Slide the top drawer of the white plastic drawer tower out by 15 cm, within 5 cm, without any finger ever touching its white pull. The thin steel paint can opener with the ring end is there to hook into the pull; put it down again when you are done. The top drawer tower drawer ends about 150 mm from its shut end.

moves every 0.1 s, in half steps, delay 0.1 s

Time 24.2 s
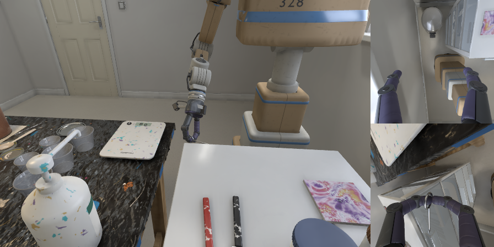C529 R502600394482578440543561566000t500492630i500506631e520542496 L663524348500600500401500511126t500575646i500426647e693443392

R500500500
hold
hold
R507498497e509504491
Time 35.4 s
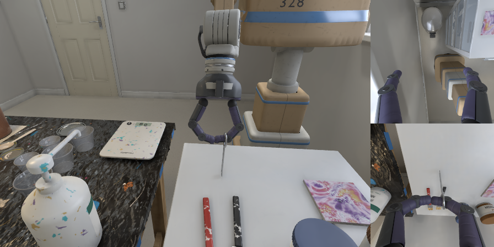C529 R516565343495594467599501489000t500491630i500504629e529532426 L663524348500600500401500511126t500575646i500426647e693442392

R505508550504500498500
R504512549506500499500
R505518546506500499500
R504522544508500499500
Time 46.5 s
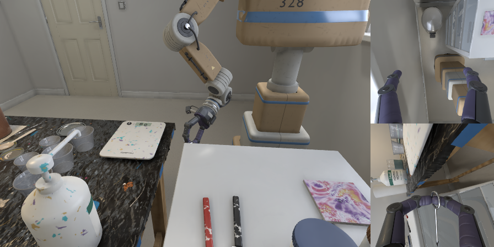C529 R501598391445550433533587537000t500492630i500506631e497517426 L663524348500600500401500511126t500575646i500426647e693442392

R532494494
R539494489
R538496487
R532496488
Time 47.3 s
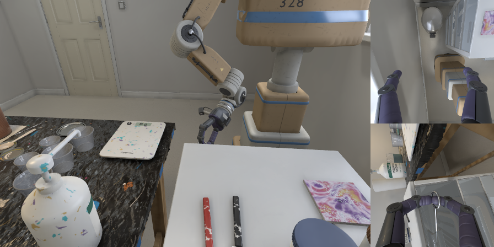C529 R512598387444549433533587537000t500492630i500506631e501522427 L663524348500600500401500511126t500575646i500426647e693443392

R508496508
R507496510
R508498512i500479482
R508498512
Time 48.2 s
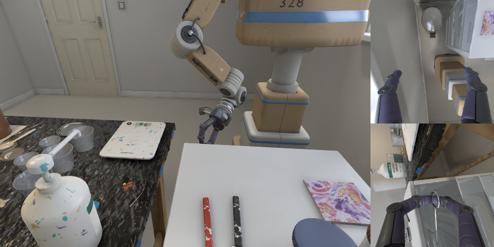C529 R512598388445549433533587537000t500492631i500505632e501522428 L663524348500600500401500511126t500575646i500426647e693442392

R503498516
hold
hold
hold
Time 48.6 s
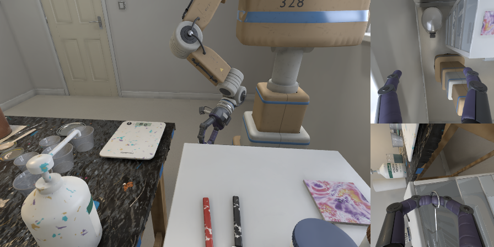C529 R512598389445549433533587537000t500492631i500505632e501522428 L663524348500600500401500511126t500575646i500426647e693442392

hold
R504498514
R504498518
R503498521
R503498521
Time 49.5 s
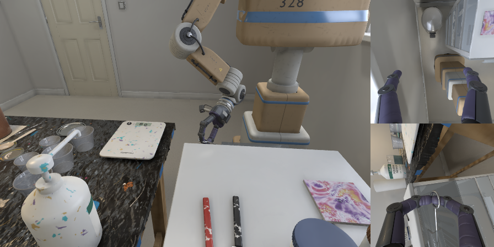C529 R513598393445549433533587537000t500492631i500505632e500523430 L663524348500600500401500511126t500575646i500426647e693442392

R504498533504500498500
R506498543509500496500
R507498556510500493500
R509498564512500492500
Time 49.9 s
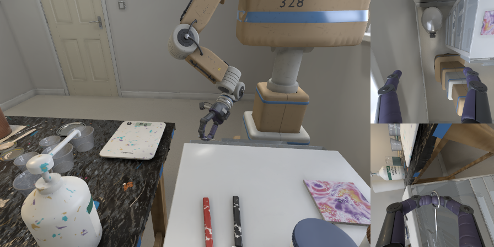C529 R513598399445552435534585540000t500492631i500505632e498525433 L663524348500600500401500511126t500575646i500426647e693442392

R509498568514498492500
R508500573516500491500
R508498573516500491500
R509498568515500493500
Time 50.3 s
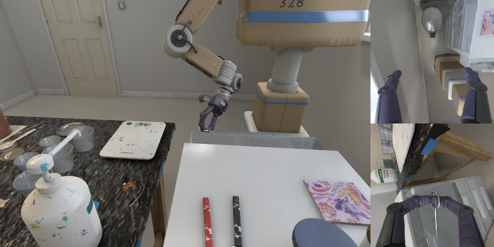C529 R515598412449562440539579548000t500492631i500505632e493525440 L663524348500600500401500511126t500575646i500426647e693442392

R507498556511500495500
R506498543509500496500
R505498531
R504498518504500498500
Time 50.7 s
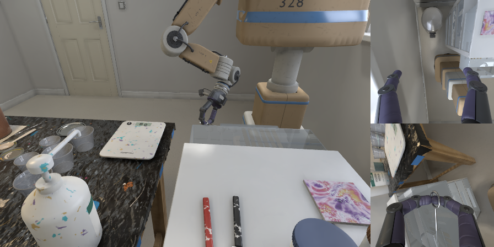C529 R516599424452569446542572555000t500492631i500505632e490526446 L663524348500600500401500511126t500575646i500426647e693443392

R502498510
hold
hold
R498498505
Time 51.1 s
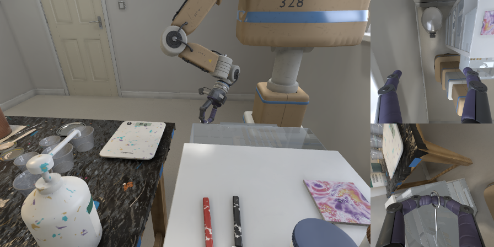C529 R516599426452570447543571555000t500492631i500505632e490526446 L663524348500600500401500511126t500575646i500426647e693443392

R492498506
R481498506
R468498508
R456492509
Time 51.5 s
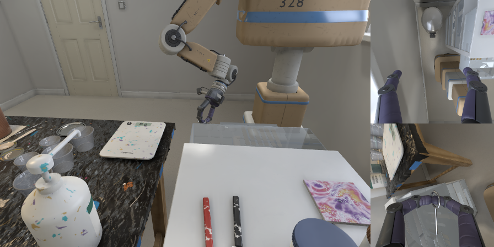C529 R514599427452570447543571556000t500492630i500506631e489525446 L663524348500600500401500511126t500575646i500426647e693443392

R448486512
R453468512
R462446508
R480432494502500499500
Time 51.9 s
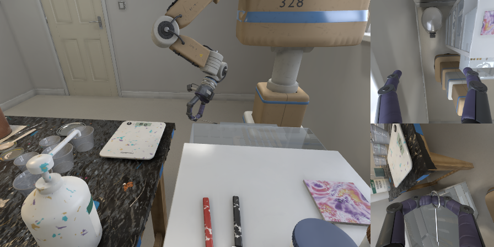C529 R503594429453570447543571556000t500492630i500506631e483518445 L663524348500600500401500511126t500575646i500426647e693443392

R497430477505500498500
R507442453510500498500
R516462432514500496500
R519478424515498493500
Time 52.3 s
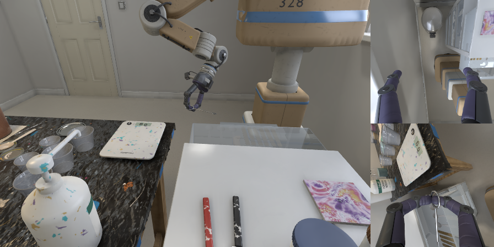C529 R503582421454574452544567560000t500492630i500506631e473507452 L663524348500600500401500511126t500575646i500426647e693443392

R519490424512498492500t500513491i500479481
R519494424510498493500
R516496427512498492500
R513498431516498491500e565598523
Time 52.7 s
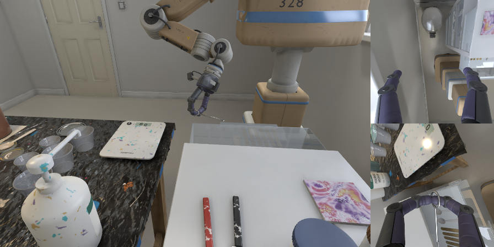C529 R507580405458581460547557567000t500492630i500506631e474511459 L663524348500600500401500511126t500575646i500426647e693443392

R511500436517500490500e583598509
R512504429524502489500e604594478
R516506408533502485500e633586434
R520510397541502479500e646560400
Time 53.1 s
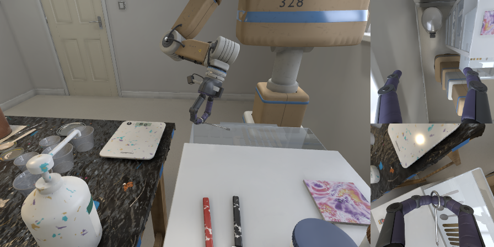C529 R509580389465590474552541575000t500492631i500506631e491531460 L663524348500600500401500511126t500575646i500426647e693442392

R522514402542502477500e634520383
R524520421537502479500e606488389
R520526443528500483500e576474409
R517526464517500490500
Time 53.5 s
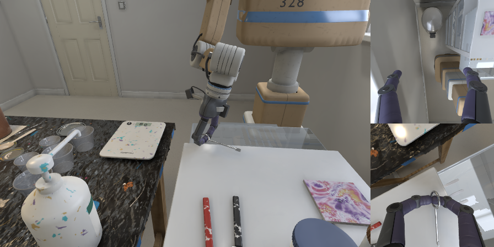C529 R512584370480598502558510581000t500492631i500506631e518537438 L663524347500600500401500511126t500575646i500426647e693442392

R512522484510500493500
R508516494
R504508500502498499500
R503502501
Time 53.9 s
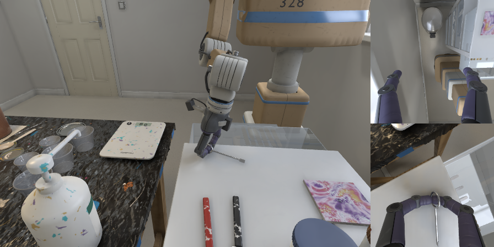C529 R514589366484598509558502582000t500492631i500505631e525534429 L663524348500600500401500511126t500575646i500426647e693442392

R502500504500500500500
hold
hold
hold
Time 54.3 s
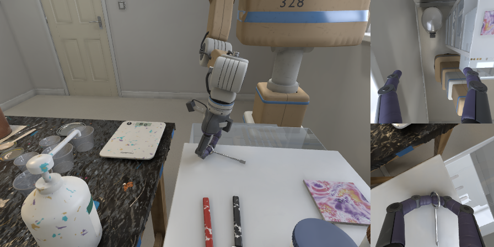C529 R514589366484598509557501582000t500492631i500505631e525533428 L663524348500600500401500511126t500575646i500426647e693442392

Rt500508495i500487490
Rt500501499i500498499
Rt500498500i500502500
Rt500496500i500504500
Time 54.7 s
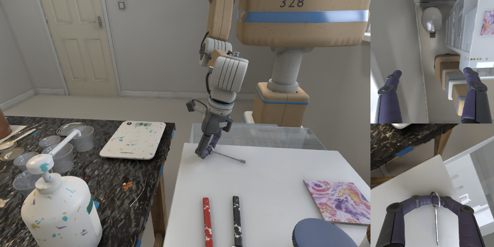C529 R514589366484598509557501582000t500491631i500506631e525534428 L663524348500600500401500511126t500575646i500426647e693442392

Rt500490501i500511500
Rt500485501i500516499
Rt500485501i500517499
Rt500488501i500509500
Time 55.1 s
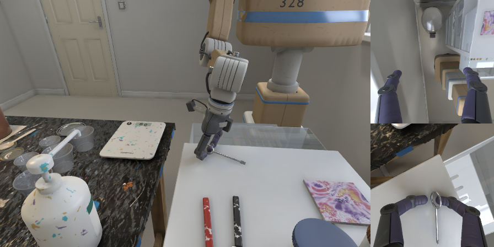C529 R514589366484598509557501582019t500481631i500517631e525534428 L663524348500600500401500511126t500575646i500426647e693442392

Rt500492500i500502500
hold
R502498504t500489499i500506500
R506496508t500490500i500508500
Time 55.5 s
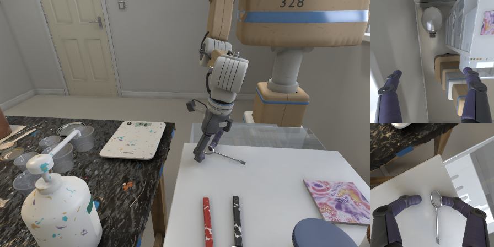C529 R514589366484598509557501582034t500471630i500522630e525534428 L663524348500600500401500511126t500575646i500426647e693442392

R508496514t500493499i500509500
R509494516t500504500i500506500
R507494515t500507500i500501500
R504496509t500507500i500499500
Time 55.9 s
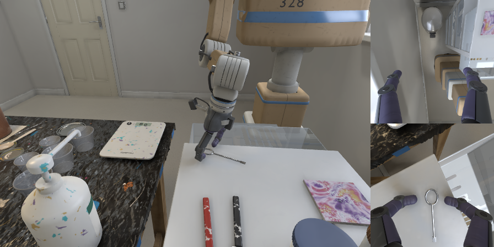C529 R516589369484598509557502582049t500465630i500531631e525535430 L663524348500600500401500511126t500575646i500426647e693442392

hold
hold
Ri500499500
R501494502
R499486503
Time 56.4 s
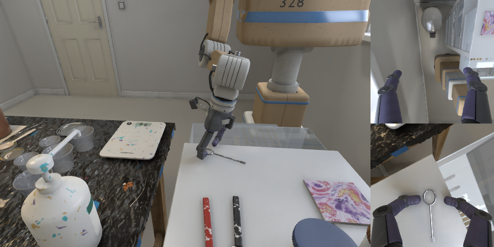C529 R516589369484598509557501582042t500470630i500530631e525535431 L663524348500600500401500511126t500575646i500426647e693442392

R501474506496500500500
R503458516492500501500e490512522
R503444527486500502500e486520537
R504436538478498505500
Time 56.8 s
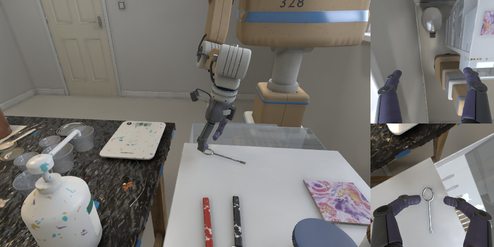C529 R517582371484599505557506582042t500470630i500529631e523537434 L663524348500600500401500511126t500575646i500426647e693442392

R506444539476498506500
R508458532482498504500e491514539
R505476520489500500500e516512521
Re517508508
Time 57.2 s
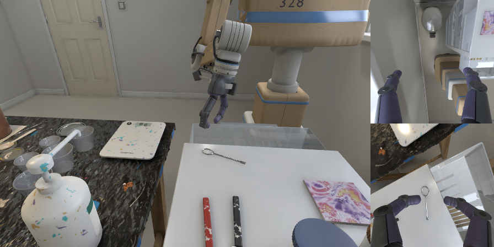C529 R518572377480597489556520581042t500470630i500529631e519541444 L663524348500600500401500511126t500575646i500426647e693442392

R500496504500500500500
hold
hold
hold
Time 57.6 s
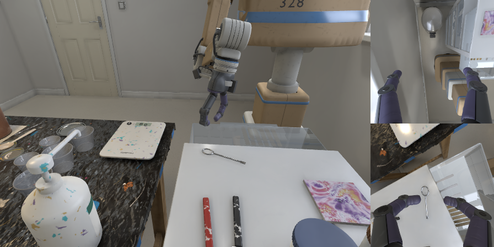C529 R518571378481597489556521580042t500470630i500529631e521542446 L663524348500600500401500511126t500575646i500426647e693443392

hold
hold
hold
hold
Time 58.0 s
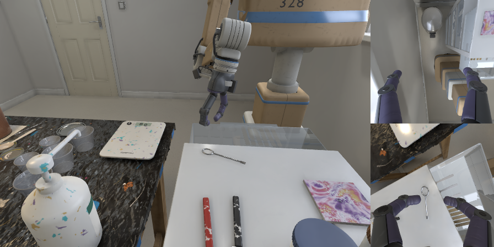C529 R518572378480597489556520580042t500470630i500529631e520542446 L663524348500600500401500511126t500575646i500426647e693443392

done
